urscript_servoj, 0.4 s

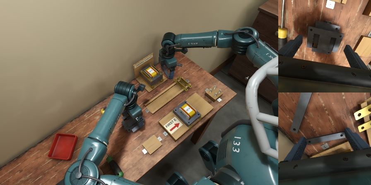R joints 90 21 -104 58 -82 78 -37, 595 -165 12, 0 1 -100, -96 29 0, 96. L joints 91 39 -95 98 -89 86 -31, 472 159 61, -1 0 -100, -100 1 1, 104. Torso joints 292. Base. Camera 143 298 787, 47 -28 -84, -61 -78 -9
servoj([1.5657, 0.3712, -1.8166, 1.0137, -1.4351, 1.3551, -0.6532]) # right
rq_move(33) # right
servoj([1.5920, 0.6740, -1.6556, 1.7080, -1.5498, 1.5004, -0.5459]) # left
rq_move(13) # left
set_torso([0.292])
set_base([0.000, 0.000, 0.0000])

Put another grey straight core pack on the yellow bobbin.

servoj([1.5745, 0.3746, -1.8138, 1.0212, -1.4299, 1.3660, -0.6514]) # right
rq_move(55) # right
set_base([0.000, 0.000, 0.0001])
